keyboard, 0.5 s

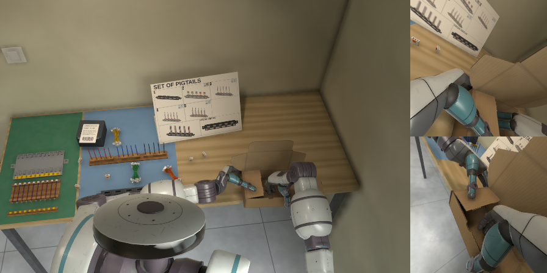R 343 1569 938, 15 97 -19, -60 24 76, 77, tips 22 7 153, 29 106 154, 6 103 154. L 210 1531 1006, 93 37 6, 19 -32 -93, 119, tips 23 12 152, 30 -129 153, 6 -130 154. Base. Camera 2403, 1 78 63, 100 -1 0

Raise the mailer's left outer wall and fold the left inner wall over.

L> a2 f1 q1 j2 x1 thumb -2 4 -2
